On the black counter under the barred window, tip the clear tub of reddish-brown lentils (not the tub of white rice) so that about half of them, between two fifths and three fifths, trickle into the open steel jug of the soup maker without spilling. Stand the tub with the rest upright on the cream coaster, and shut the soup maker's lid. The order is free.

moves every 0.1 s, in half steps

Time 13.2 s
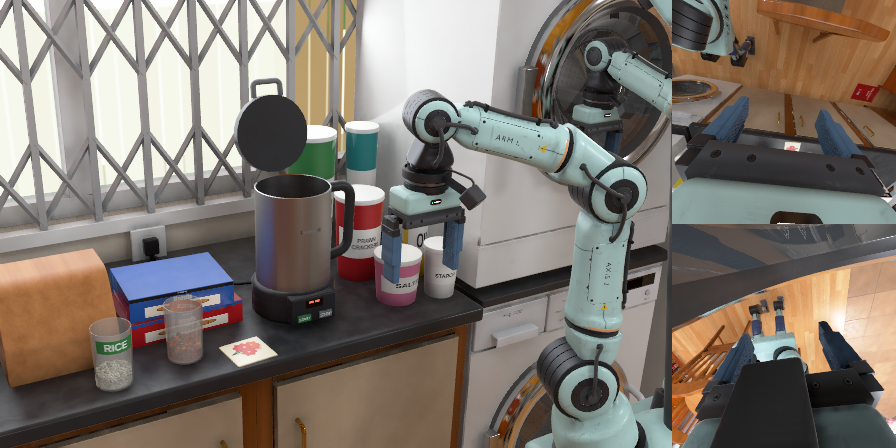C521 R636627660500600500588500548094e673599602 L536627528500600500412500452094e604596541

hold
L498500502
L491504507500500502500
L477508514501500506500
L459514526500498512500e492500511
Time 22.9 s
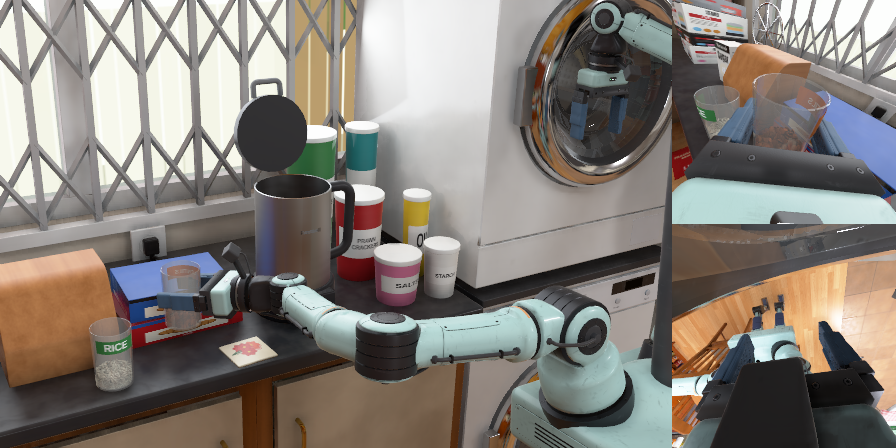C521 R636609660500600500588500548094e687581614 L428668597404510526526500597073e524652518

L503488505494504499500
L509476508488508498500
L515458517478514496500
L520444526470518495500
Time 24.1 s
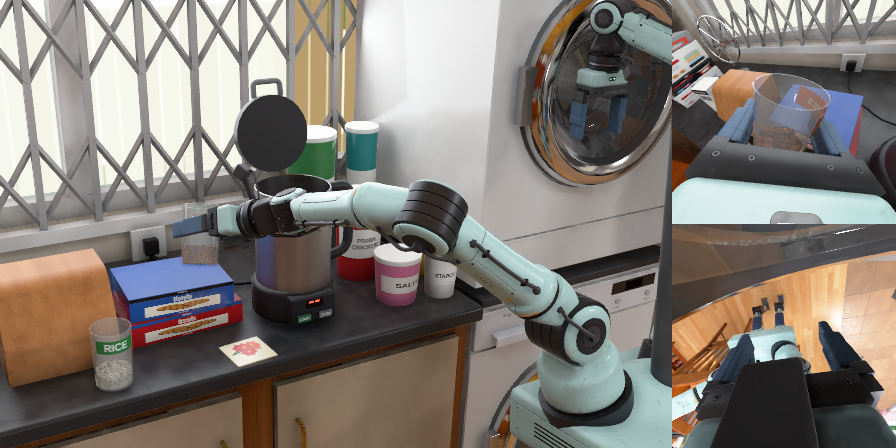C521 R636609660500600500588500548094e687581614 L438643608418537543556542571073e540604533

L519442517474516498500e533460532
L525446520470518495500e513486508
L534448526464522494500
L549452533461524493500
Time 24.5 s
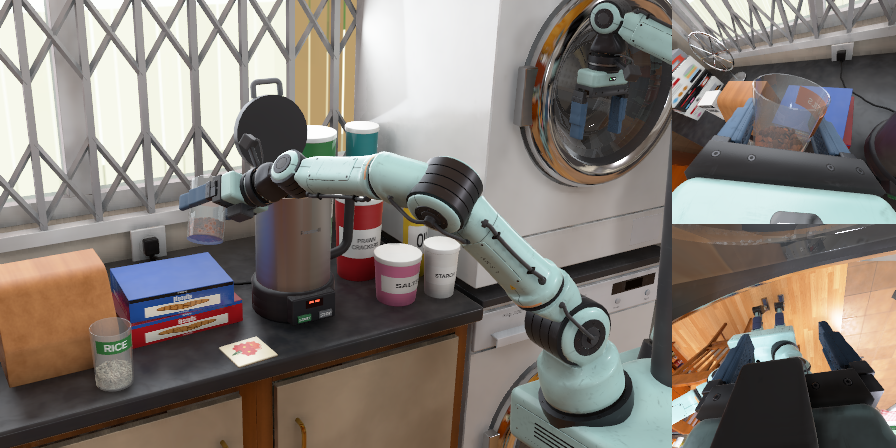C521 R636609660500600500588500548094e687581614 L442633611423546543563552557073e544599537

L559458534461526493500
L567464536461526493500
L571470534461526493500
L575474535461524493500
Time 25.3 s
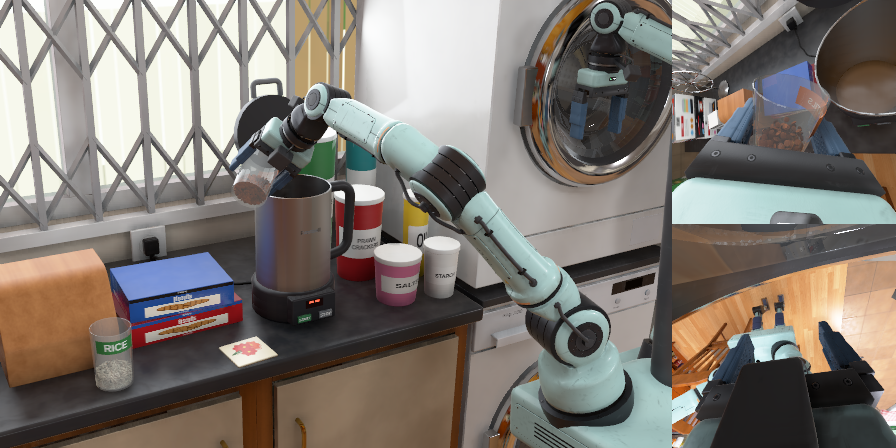C521 R636609660500600500588500548094e687581614 L465622622438570537577562511073e546596544

L549488535457514501500
L533494532457508505500
L521500530458504509500
L512502524466500510500
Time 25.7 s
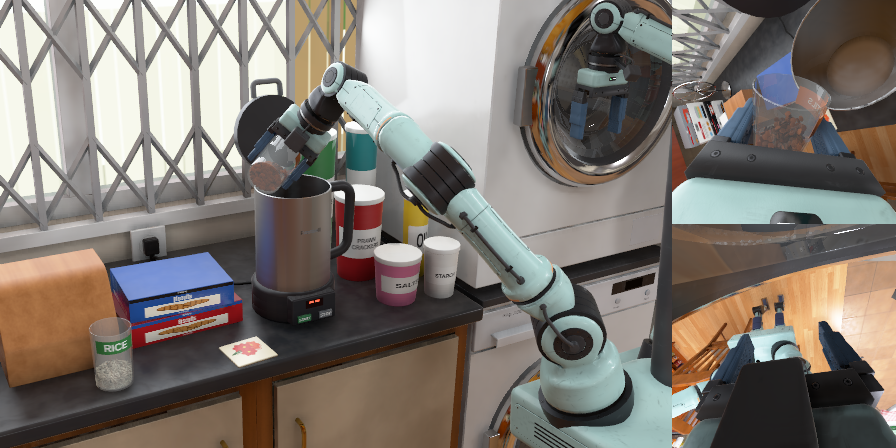C521 R636609660500600500588500548094e687581614 L473621629440577520576563486073e544599555

L507500517476500508500
R500500500
L501498504
L500500500498500502500
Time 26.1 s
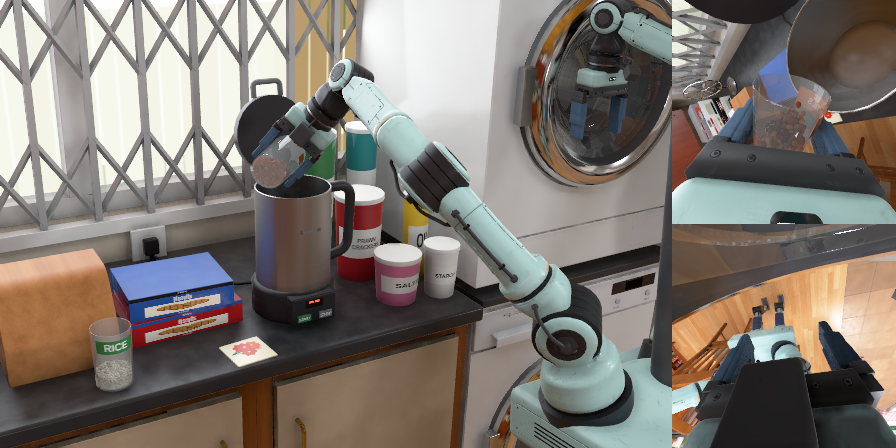C521 R636609660500600500588500548094e687581614 L474621631437577512574564480073e543600561

hold
L500500500
hold
hold
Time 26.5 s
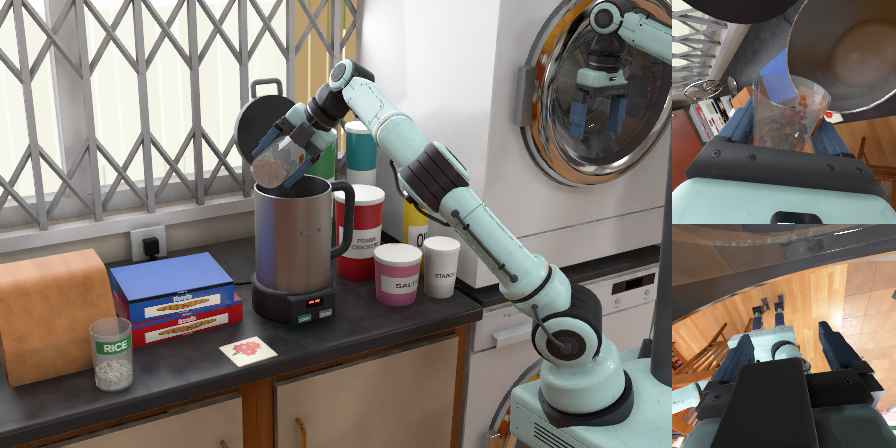C521 R636609660500600500588500548094e687581614 L474621631436576511574564479073e543600561

hold
hold
L501500504498500500500
L506502525491500503500
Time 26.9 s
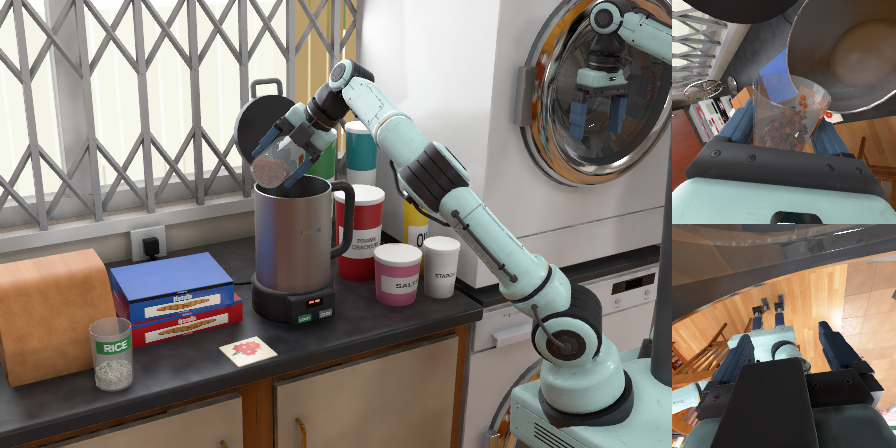C521 R636609660500600500588500548094e687581614 L474621631436576511574564479073e543600561

L510504540483500505500
L503504509477500506500
L491504468474500508500
L494498485474500508500
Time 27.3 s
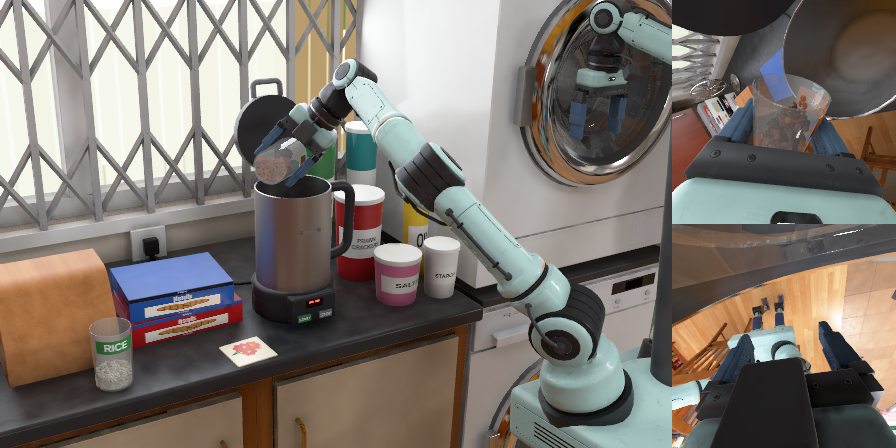C521 R636609660500600500588500548094e687581614 L474622633434575502572564472073e543602567

L508494526476500508500
L507494519483500505500
L495498481
L496498485
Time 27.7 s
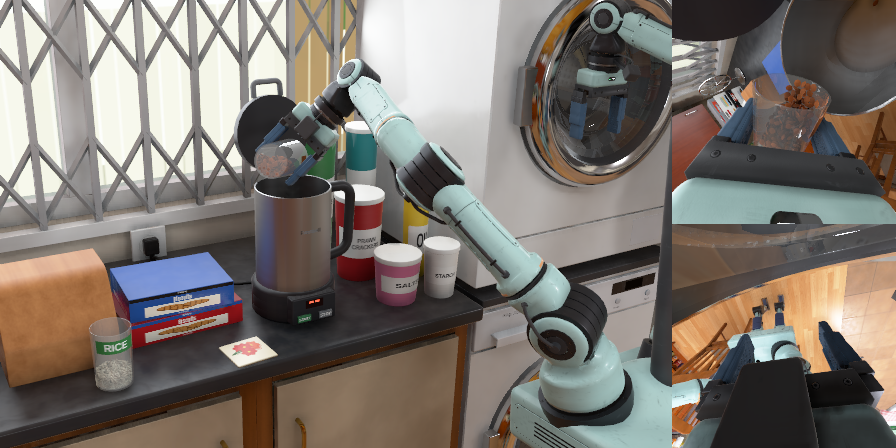C521 R636609661500600500588500548094e687581614 L474621634431572494569563465073e543604572

L509498520
L506500513
L493500481
L496500487
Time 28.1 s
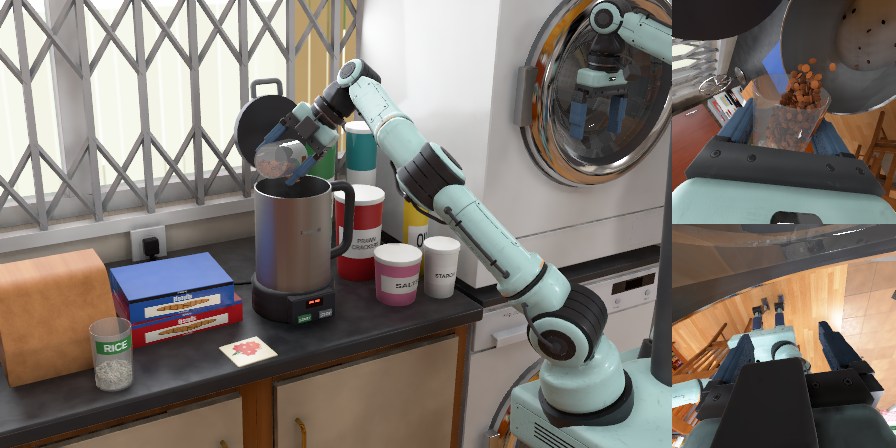C521 R637609661500600500588500548094e687581614 L474621634431572494569563464073e543604572

L509498522
L506500513
L493500479
L496498487
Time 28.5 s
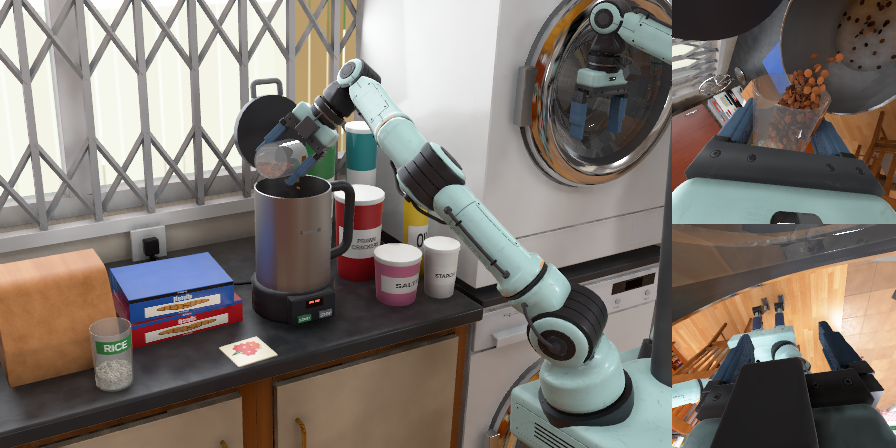C521 R636609660500600500588500548094e687581614 L475621635431572494569563464073e543604572

L509500522
L506500513
L492500476
L489498468
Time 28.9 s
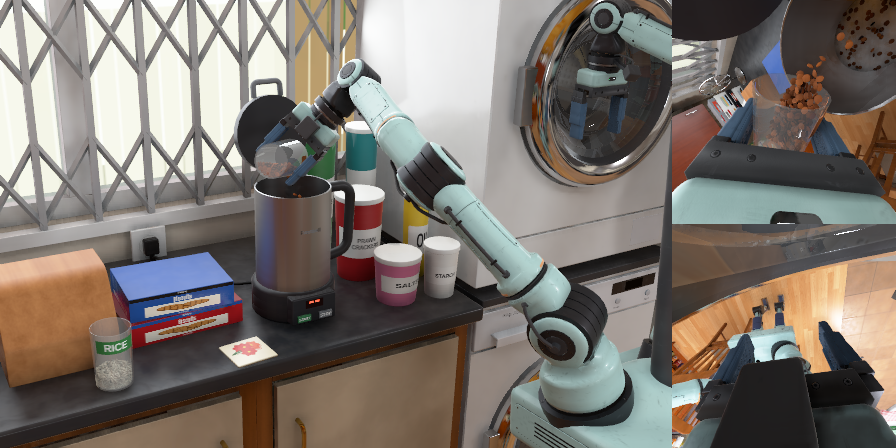C521 R636609660500600500588500548094e687581614 L474621634431572494569563464073e543604572

L499500496
L507500517
hold
hold
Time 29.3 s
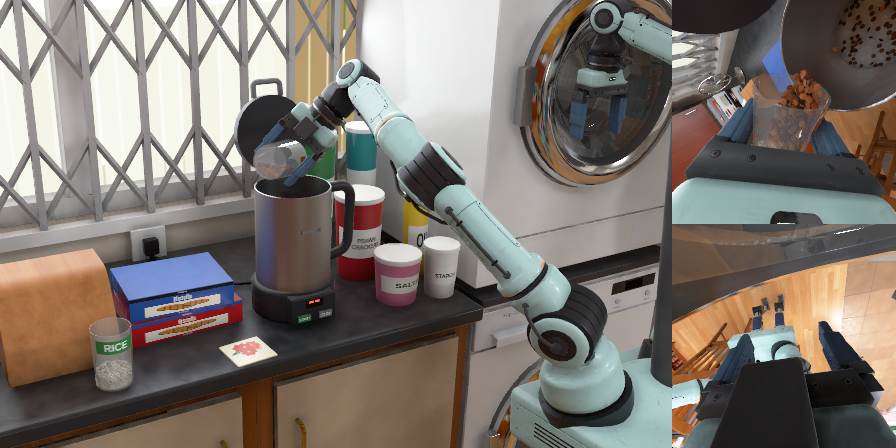C521 R636609660500600500588500548094e687581614 L474621634431572494569563465073e543604573

hold
hold
hold
hold
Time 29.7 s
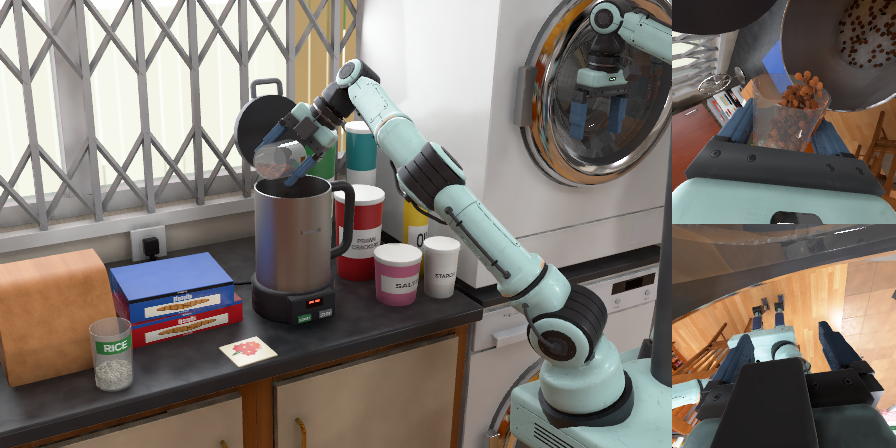C521 R636609660500600500588500548094e687581614 L474621633431572494569563465073e543604573

hold
L500500502
hold
hold
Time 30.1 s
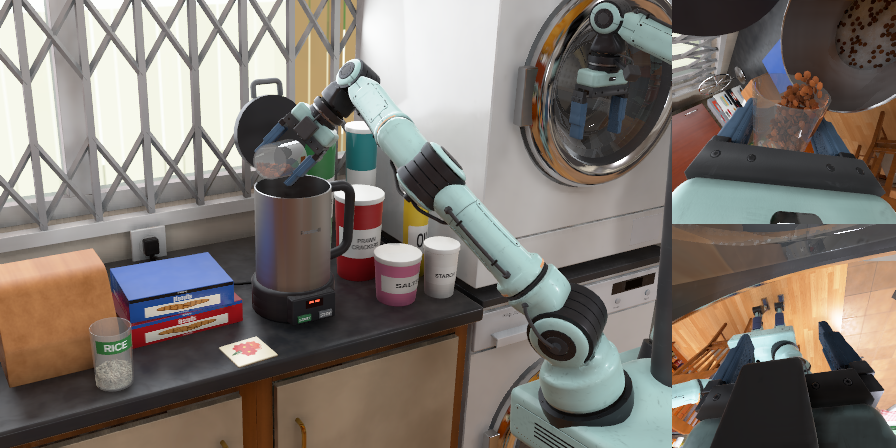C521 R636609660500600500588500548094e687581614 L474621634431572494569563465073e543604573

hold
hold
L507498517
L510498528498500502500
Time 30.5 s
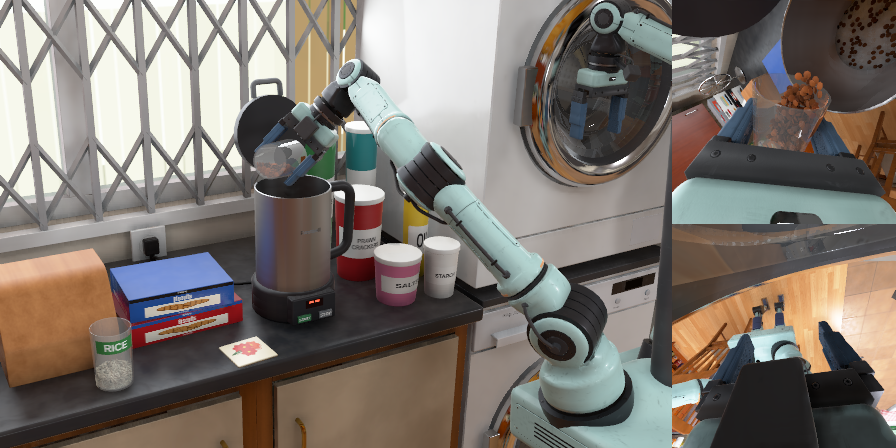C521 R636609660500600500588500548094e687581614 L475621634431572494569563465073e543604574

L500498498
L487498457
L494498477
L509498522
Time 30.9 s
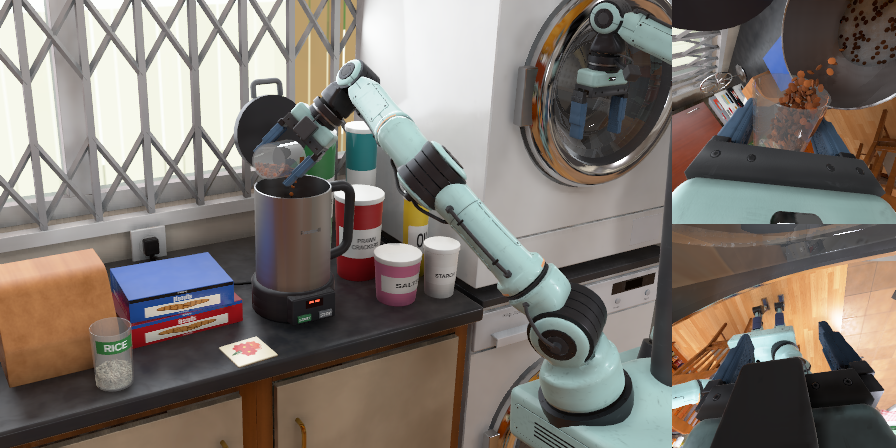C521 R636609660500600500588500548094e687581614 L474621632431572493569563464073e543603571

L507500517
L493500479e494498477
L494500485e494502487
L507500519e501516531
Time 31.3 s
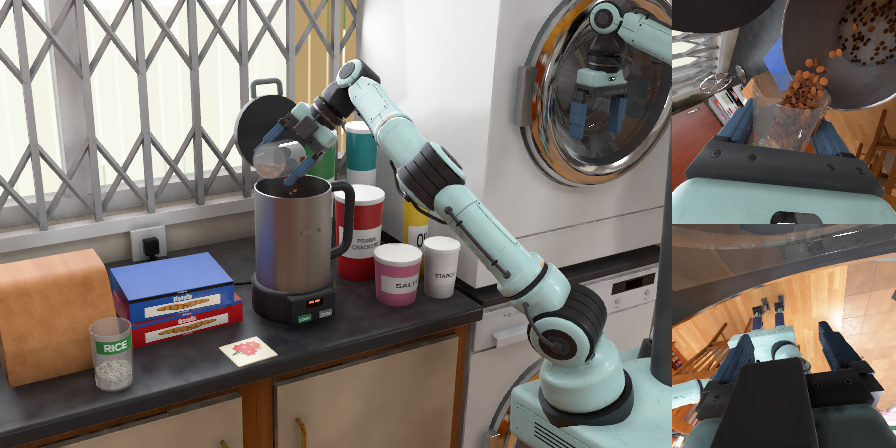C521 R636609660500600500588500548094e687581614 L474621632431572493569563464073e543604572

L506500513e499506516
L495500479
L496498489
L507500521
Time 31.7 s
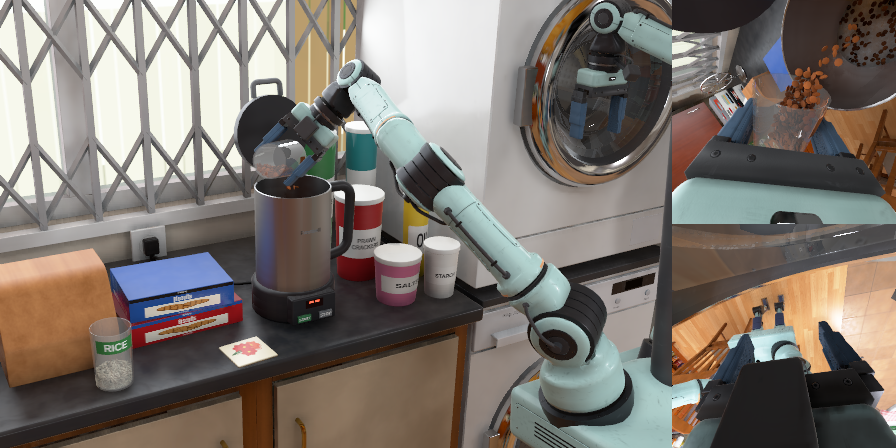C521 R636609660500600500588500548094e687581614 L474620632431572493569563464073e543604571

L504500513
L492500474
L491498468
L501500494
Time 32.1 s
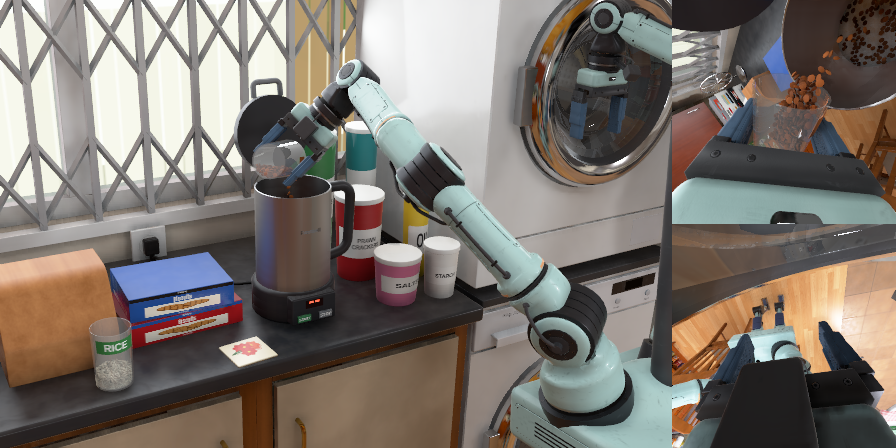C521 R637609660500600500588500548094e687581614 L474621632431572493569563464073e543604571

L507500517
L507500521498500500500
hold
L500500500
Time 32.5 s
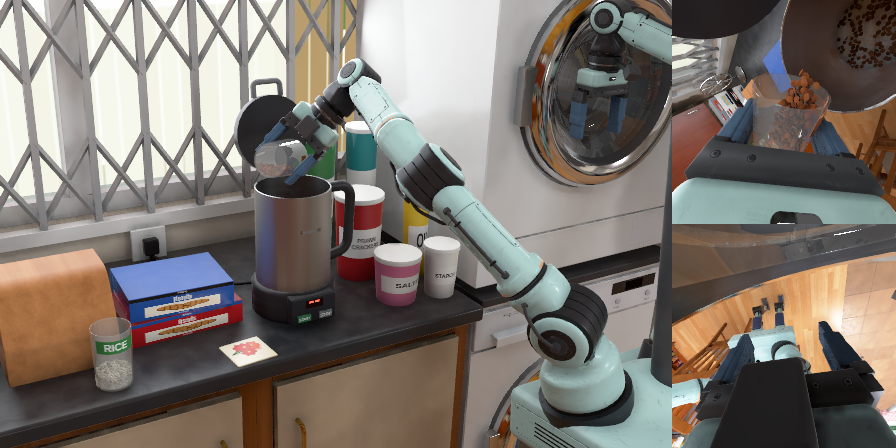C521 R637609660500600500588500548094e687581614 L475621634431572493569563464073e543605574

hold
hold
hold
hold
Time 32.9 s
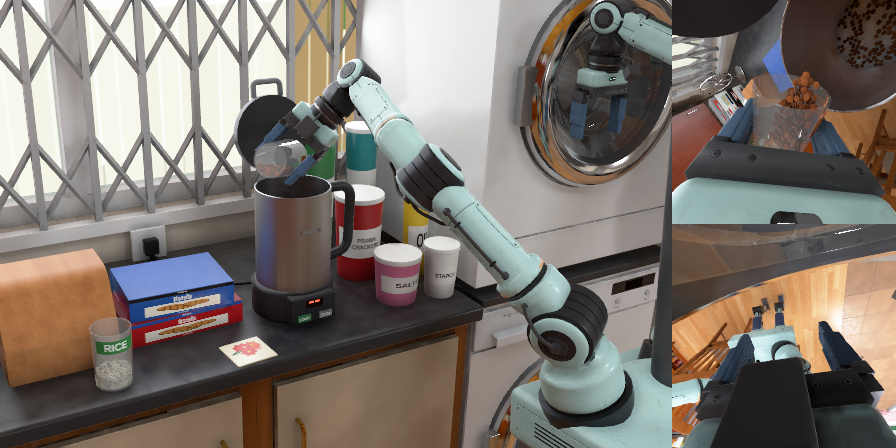C521 R636609660500600500588500548094e687581614 L475621634431572493569563464073e543605574

hold
hold
hold
hold
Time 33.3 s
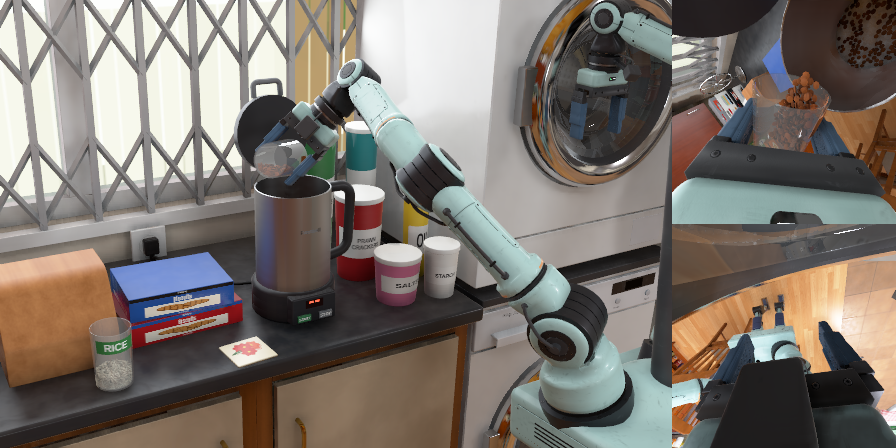C521 R636609660500600500588500548094e687581614 L475621634431572493569563464073e543605574

hold
L505500519
L510500528
L498500498
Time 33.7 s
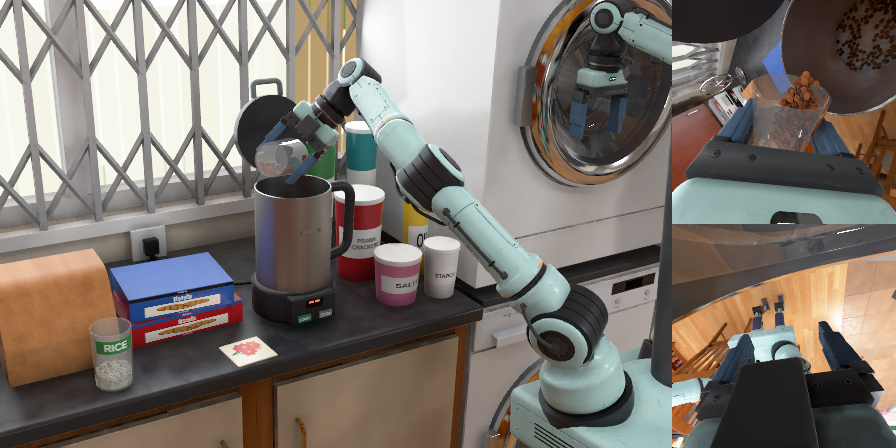C521 R636609660500600500588500548094e687581614 L475621636431572493569562464073e544606576

L487498457
L494498477
L509500522
L507500517
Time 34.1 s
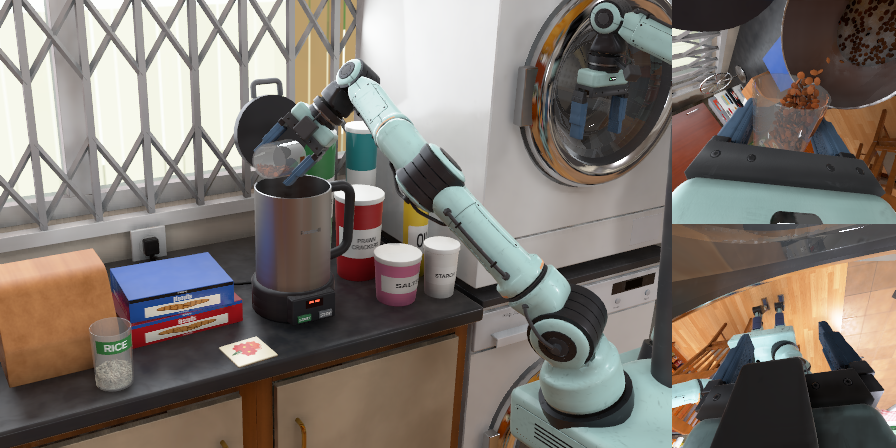C521 R636608659500600500588500548094e687581614 L474620634431572493569563464073e543605574

L493500479
L494498485
L507500521
L506500513
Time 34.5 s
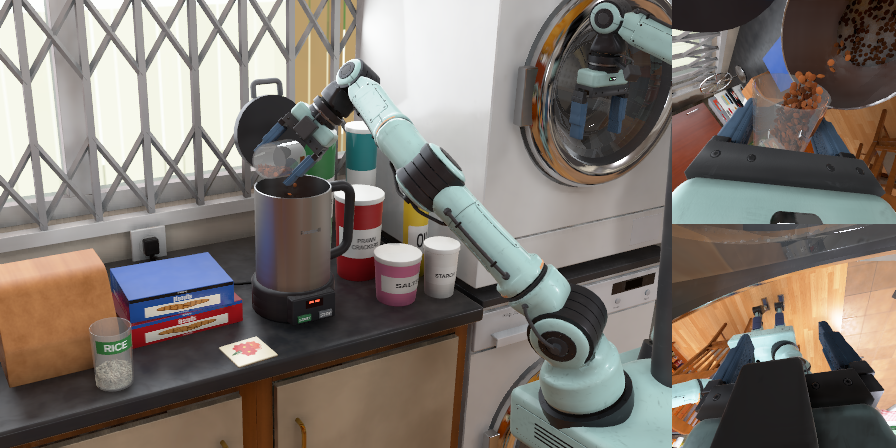C521 R636608659500600500588500548094e687581614 L474620634431572493569563464073e543605574

L492500474
L489498468
L499500494
L509502520
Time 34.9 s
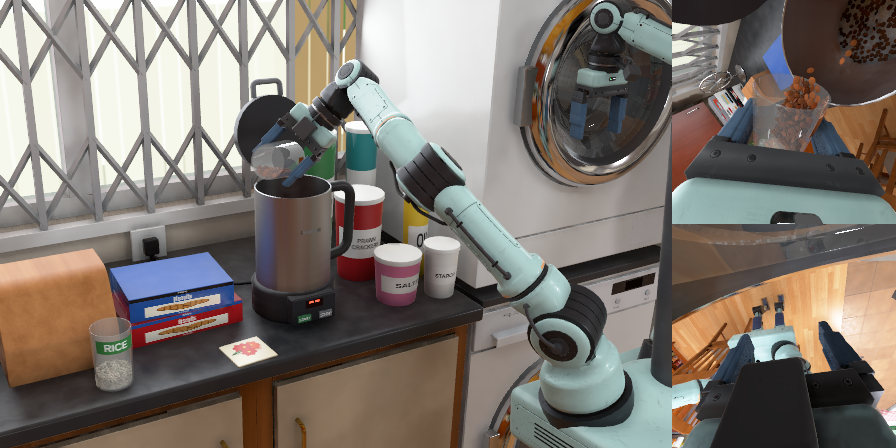C521 R636609659500600500588500548094e687581614 L474620631431572493569563464073e543604572

hold
L503500509
hold
hold
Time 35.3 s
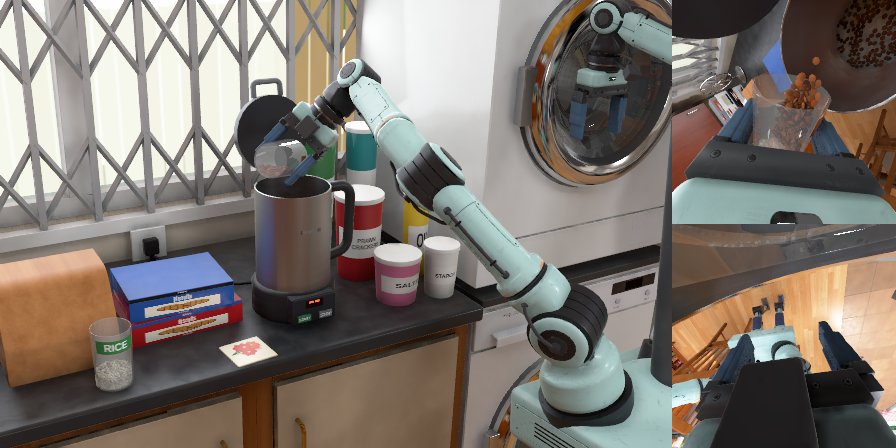C521 R636609660500600500588500548094e687581614 L475621634431572493569563464073e543604574

hold
hold
hold
hold
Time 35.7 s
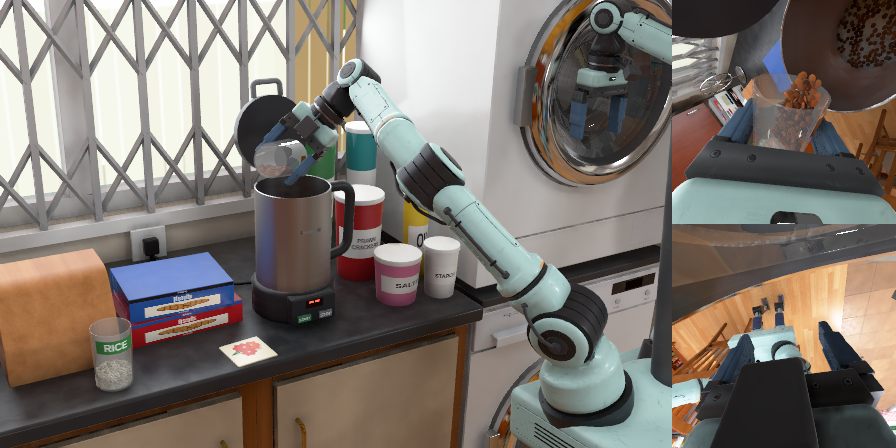C521 R636609660500600500588500548094e687581614 L474621634431572493569563464073e543604574

hold
hold
hold
hold
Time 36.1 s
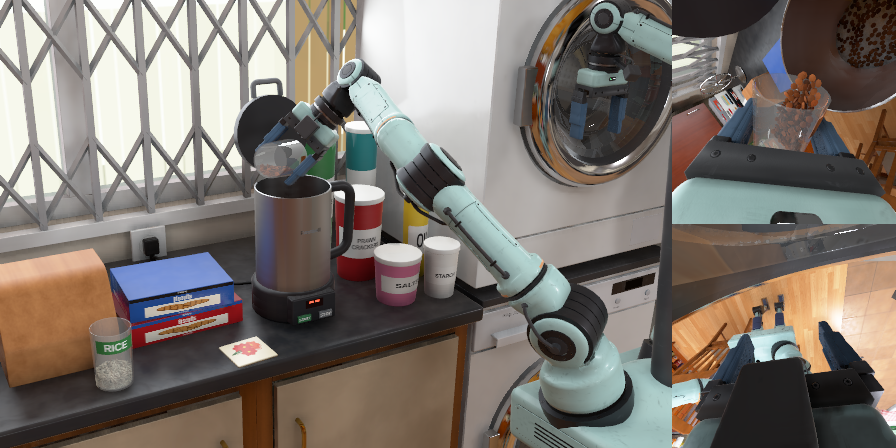C521 R636609660500600500588500548094e687581614 L474621634431572493569563464072e543605574

L499500496509500497500
L497500491519500495500
L494498485530500491500
L495498483538500488500
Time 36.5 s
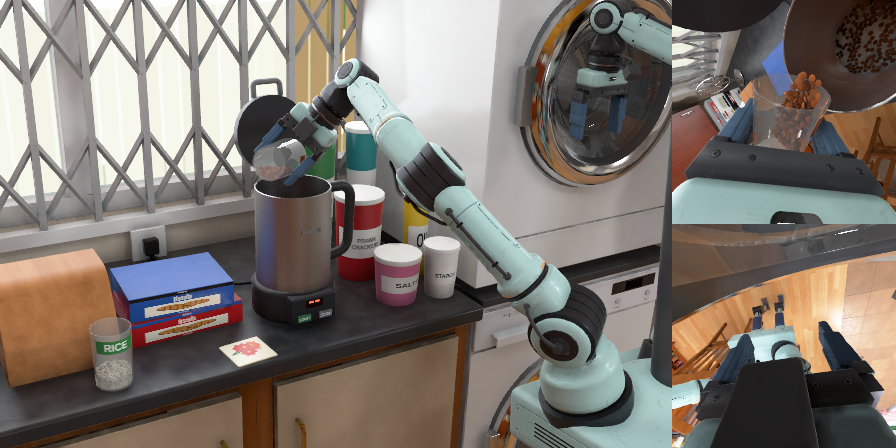C521 R636609660500600500588500548094e687581614 L474621633433574500571564469072e543603569

L495498481543500487500
L495498481543500487500e499482421
L493498479545500487500e505482422
L492500476544498489500e511480421
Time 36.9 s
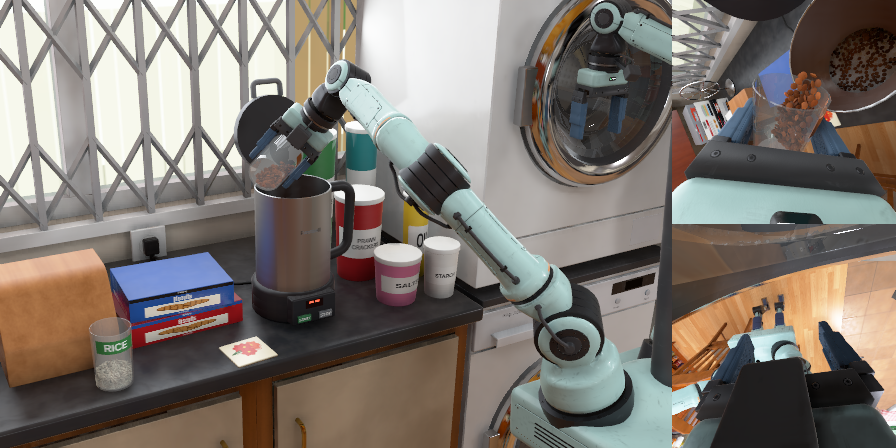C521 R636609660500600500588500548094e687581614 L473620629439577519576564486073e543599556

L489506472544494491500
L487510467543490495500
L482516464543486499500
L478520462542482501500
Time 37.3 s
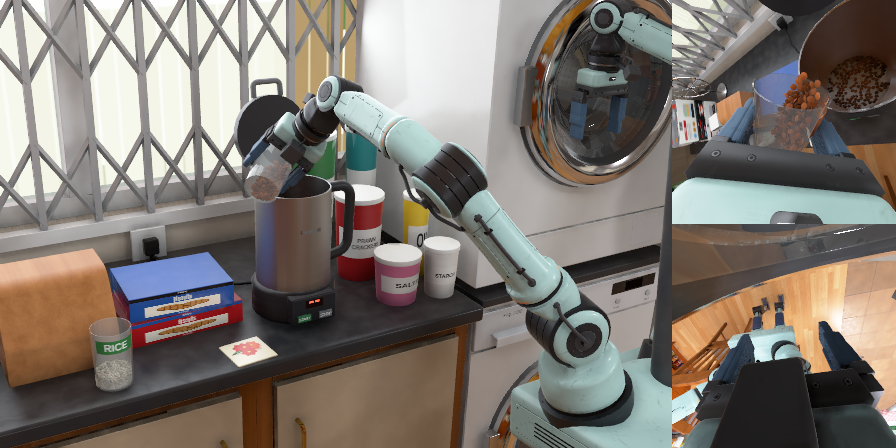C521 R636609660500600500588500548094e687581614 L471622624440571536578562507073e548595543

L477524458540480503500
L475526455540478503500
L475530455540478503500
L477532458540478503500
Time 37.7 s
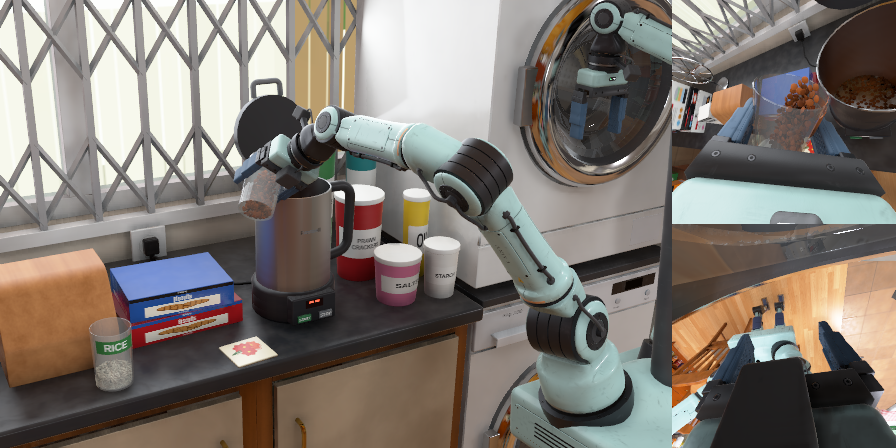C521 R636609660500600500588500548094e687581614 L467626618434562544575559529073e554591534

L478538462540480505500e528488478
L481542466540480505500e531482499
L488542476534484504500e527482511
L494538485526488500500e514490511
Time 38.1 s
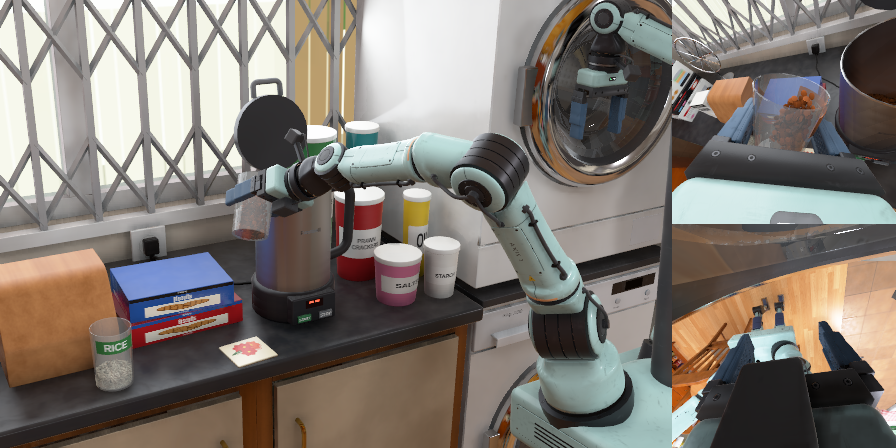C521 R636609660500600500588500548094e687581614 L463633611426547548568551553073e560588533

L498534489520490499500e495504493
L498530489518490499500e473524465
L494534487524488502500e444558426
L490548484530484503500e416600399
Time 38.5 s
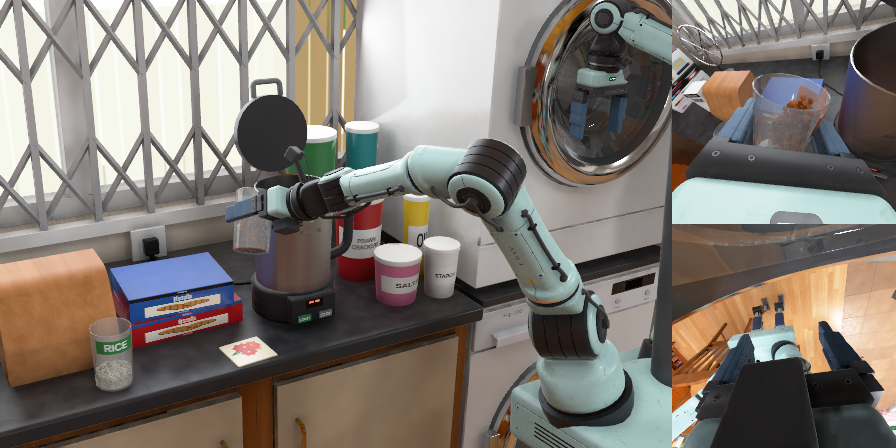C521 R636609660500600500588500548094e687581614 L462639609423541549564544563073e556592528

L489562484538482504500e402634396
L489568482542480503500e405648411
L489568482542480505500
L491566482542480505500e437634453
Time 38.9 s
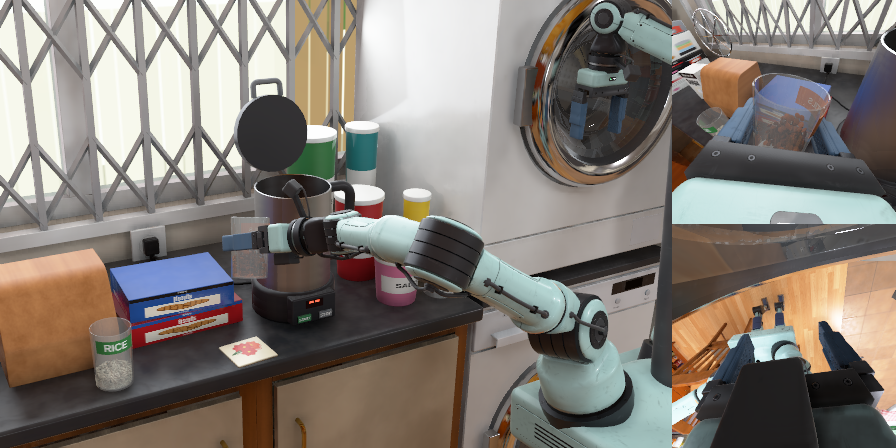C521 R636608660500600500588500548094e687581614 L460650605417528548555528579073e540615512

L491572482540480505500e447636465
L491576478542480505500e456644474
L491584478538480504500
L495596483532484503500
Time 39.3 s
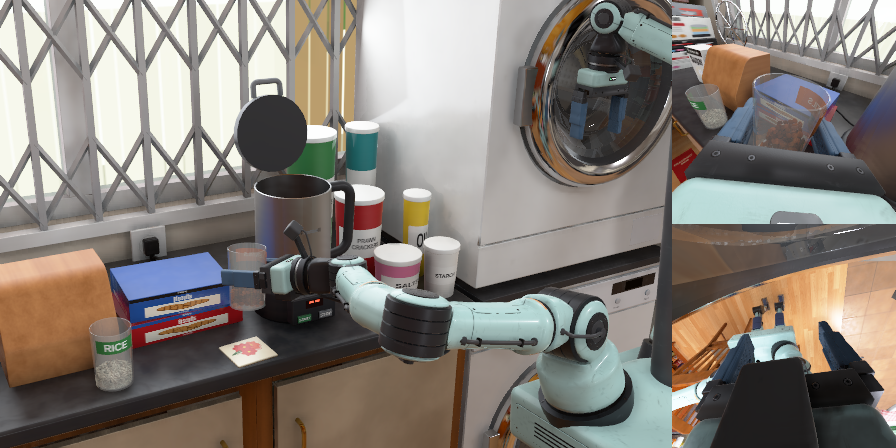C521 R636609660500600500588500548094e687581614 L459663602411515543544509589073e532640506

L496600489522488502500
L499600494
L500586498
L500562500
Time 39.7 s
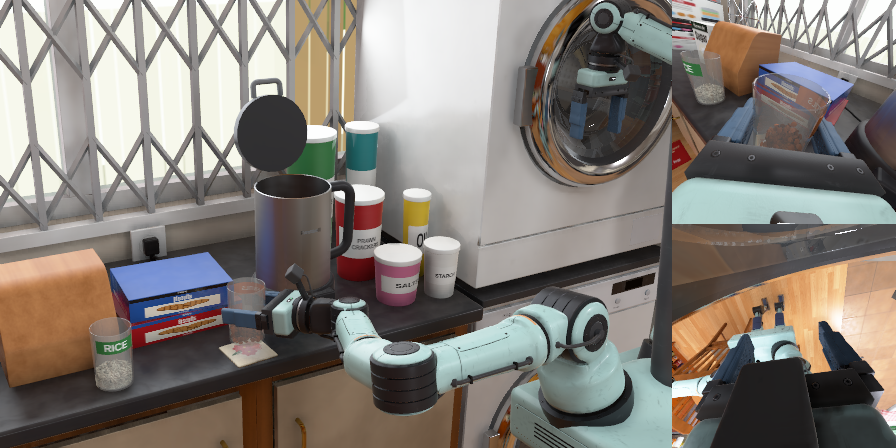C521 R636609660500600500588500548094e687581614 L458680601409511539539500592073e530659506

L500538500
L500520500
L500512500
hold
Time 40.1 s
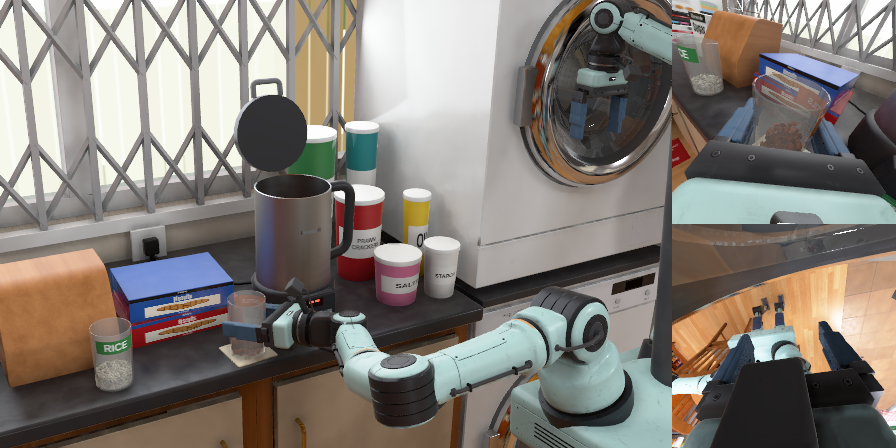C521 R636609660500600500588500548094e687581614 L458685601409511539539500592072e530663507

hold
hold
hold
L500502498500500500521
